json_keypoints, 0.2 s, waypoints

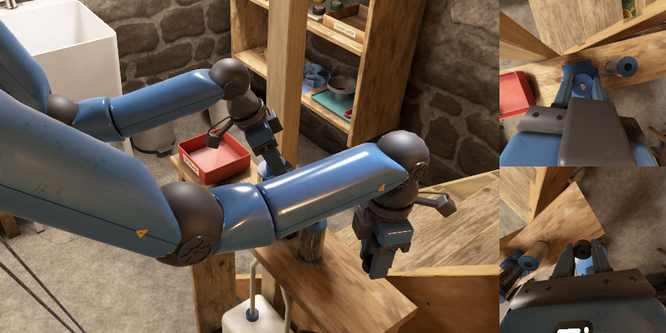R 645 -210 157, 0 0 -100, -24 -97 0, 32. L 611 89 169, 41 -10 -91, -23 -97 0, 37. Base. Camera 238 -594 781, 32 71 -63, 91 -42 0
{"right": {"points": [644.8, -210.2, 277.1, 651.0, -184.7, 157.1, 638.2, -235.6, 157.1]}, "left": {"points": [562.7, 101.1, 277.8, 604.8, 61.7, 168.8, 618.0, 116.7, 168.7]}, "base": [0.0, 0.0, 0.000]}

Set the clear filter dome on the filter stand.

{"right": {"points": [644.8, -210.3, 277.3, 647.0, -200.0, 157.3, 641.9, -220.2, 157.3]}, "left": {"points": [561.9, 101.4, 290.0, 605.2, 66.7, 181.0, 616.1, 112.1, 180.9]}, "base": [0.0, -0.1, 0.000]}
